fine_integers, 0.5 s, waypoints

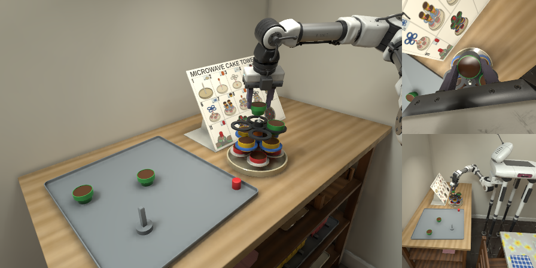R 669 -27 182, 21 -16 -96, -59 -81 0, 51. Base. Camera 179 615 482, 69 -56 -46, -65 -76 -4
66942,-2675,18159,28821,-9472,3871,5086,0,0,0

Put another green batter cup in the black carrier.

66896,-2505,15289,28820,-9474,3875,4666,-22,-41,0
